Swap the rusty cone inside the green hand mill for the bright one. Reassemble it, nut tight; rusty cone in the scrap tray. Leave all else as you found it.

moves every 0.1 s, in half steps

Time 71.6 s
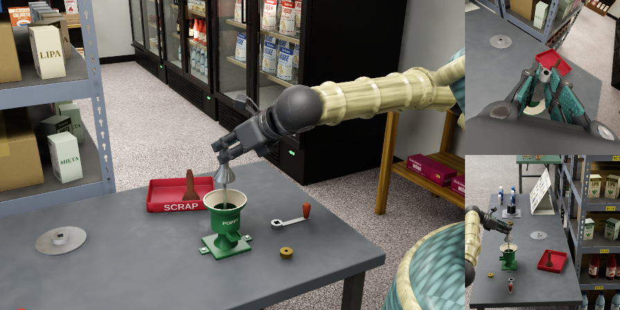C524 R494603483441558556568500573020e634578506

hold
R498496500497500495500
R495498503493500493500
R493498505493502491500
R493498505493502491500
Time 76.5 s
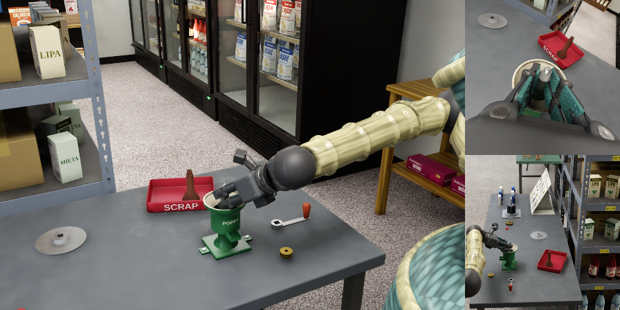C524 R493633483442559557570500571019e631591510

R500506498
R500506498
R500498498
hold
hold
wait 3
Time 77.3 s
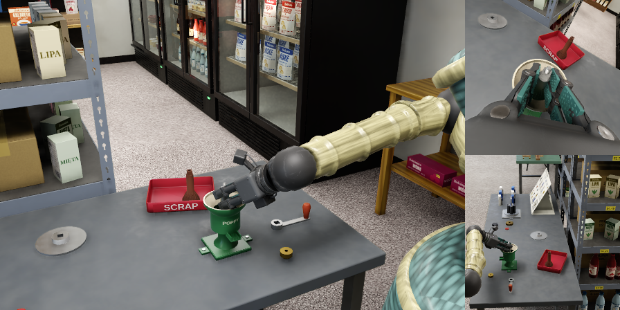C524 R493633483442559557570500571019e631591510

R500500500500500500515
hold
hold
hold
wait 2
R500494498
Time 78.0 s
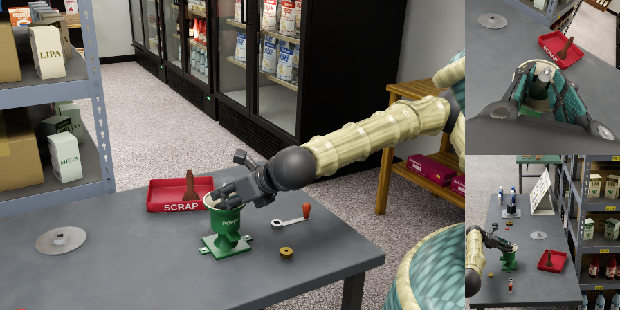C524 R493633483442559557570500571035e631591510

R500484498
R500468498
R500454500e503478492
R500444500e503476492
R498440500e505474493
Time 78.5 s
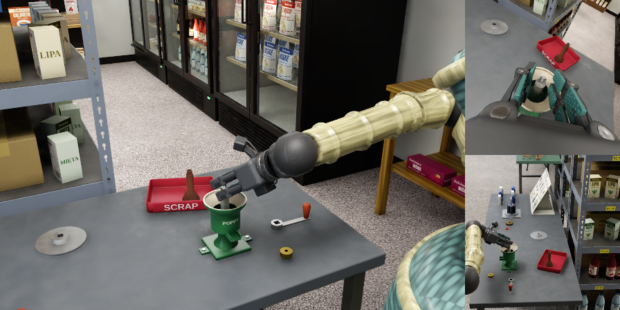C524 R494624483442559557570500571035e632586508

R507442505e515474490
R520448515500498498500e538484491
R540470530498492498500e570506491
R561504545498488498500e606534492
R572534552498484498500e623556488
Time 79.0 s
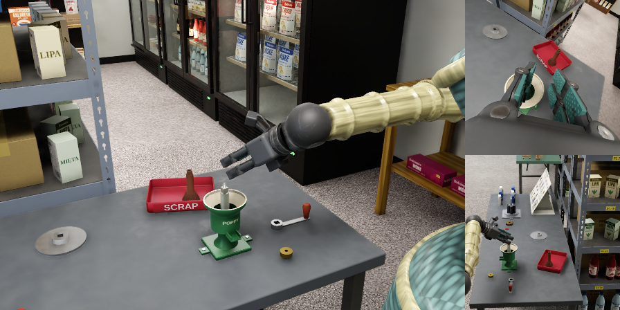C524 R502615489440560553566500575035e646586506

R572552550498478498500e626562479
R564564547499476496500e618566476
R559572540499474496500
R550582535497474495500
R542586530497476495500
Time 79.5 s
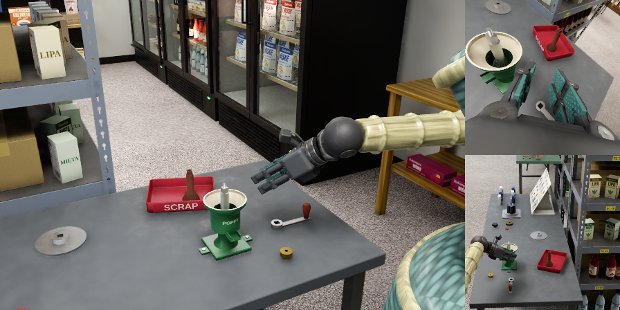C524 R518632501432563538548499588035e676602499

R531584522498482498500
R522580515500486498500e538540485
R513568508500490498500e517532492
R506552503e508520497
R502530500498498500500e504512499
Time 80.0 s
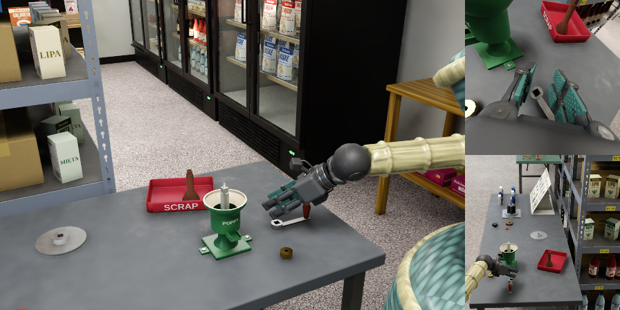C524 R524652505429564529538499593035e684611495

R500514498
hold
hold
hold
R498510500502498498513
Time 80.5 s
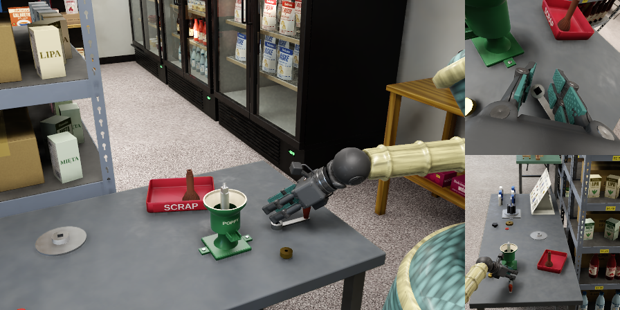C524 R524654505429564528537500593035e685612495

R496524499502496498500
R496526499
R498518500
R500510498
hold
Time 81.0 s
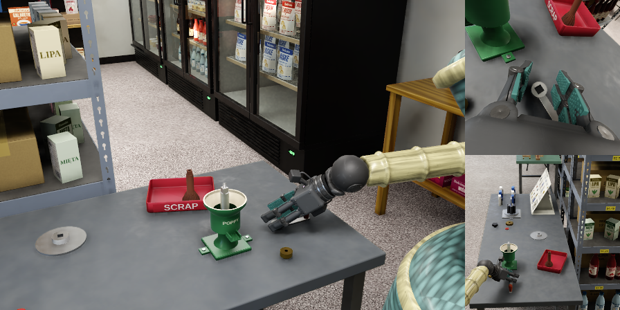C524 R524659505429564528535499594048e684613496

hold
hold
R498498500500500500460
R498498500500500500460
R500500500500500500460
R500500498500500500471
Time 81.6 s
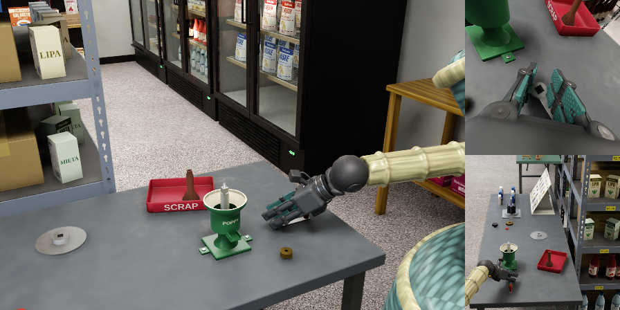C524 R524659505429564528535499594028e684613496

hold
hold
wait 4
R498494500
R500484500
R498466498
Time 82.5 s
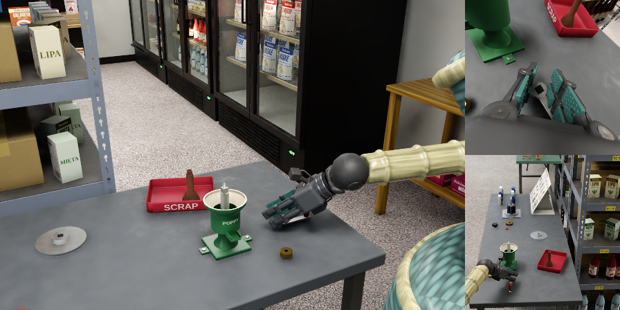C524 R524657505429564527535499594028e684613496

R496446497
R487428492500498500500
R478416487e479472509
R466410479500496500500e468466514
R457408474500496500500e455460518
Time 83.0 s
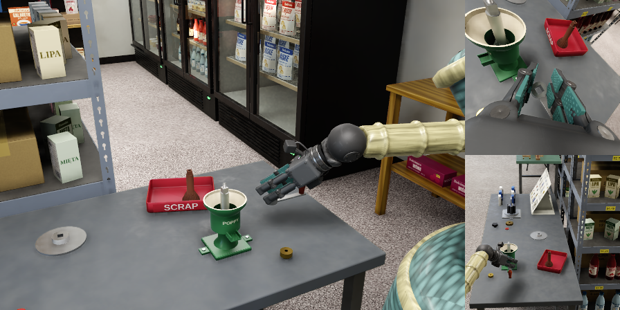C524 R518636501428564526533500594028e680606497

R448412467500496500500e445454521
R441420462500496500500e434456523
R433428459500496500500
R429434458500496502500
R429446456500496502500
